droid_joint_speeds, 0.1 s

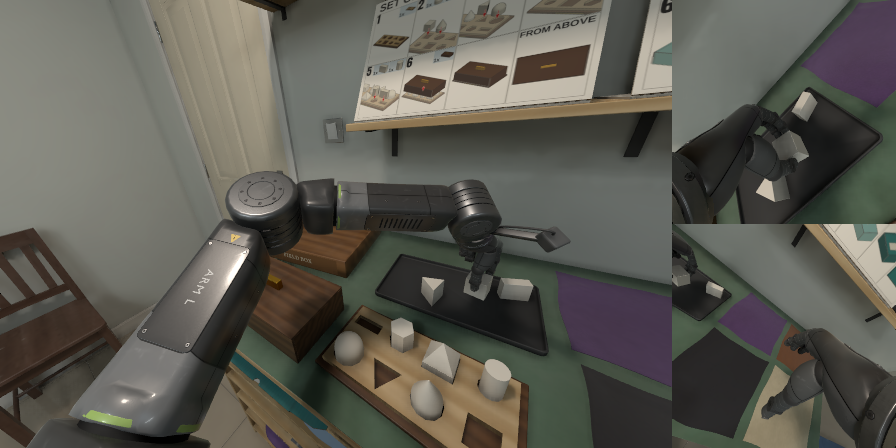R joints 140 65 -82 105 -86 101 -140, 441 -320 284, 0 0 -100, 100 0 0, 96, tips 15 -12 123, 21 106 124, 4 106 125, -13 107 122, -28 104 102. L joints 125 19 -111 81 85 -57 54, 635 37 86, 1 1 -100, -98 22 -1, 35, tips 15 -21 124, 23 -71 125, 6 -70 126, -11 -42 56, -22 -42 51. Torso joints 176. Base. Head 34 17. Camera 163 51 429, 72 54 -43, 56 -82 -10

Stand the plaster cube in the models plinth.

[0.00, -0.01, 0.00, -0.01, 0.00, 0.00, 0.00, 0.00, 0.000, 0.000, 0.000, 0.000, 0.000, 0.000, 0.000, 0.000, 0.000, 0.000, 0.000, 0.000, 0.000, 0.000, 0.000, 0.16, 0.06, 0.11, 0.16, 0.08, -0.18, 0.05, 0.79, 0.000, 0.000, 0.000, 0.000, 0.000, 0.000, 0.000, 0.000, 0.000, 0.000, 0.000, 0.000, 0.000, 0.000, 0.000, -0.001, 0.000, 0.000, 0.00, 0.00, 0.00]
